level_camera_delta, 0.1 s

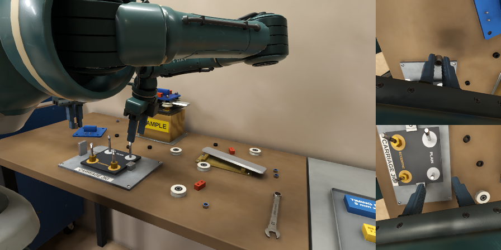R -140 265 681, -20 97 13, 29 -7 95, 51. L -355 274 762, 0 100 0, 63 0 77, 15. Base. Camera 365, 2 32 95, 100 -6 0

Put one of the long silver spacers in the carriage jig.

R553505518500494490500 L549492481500500500485
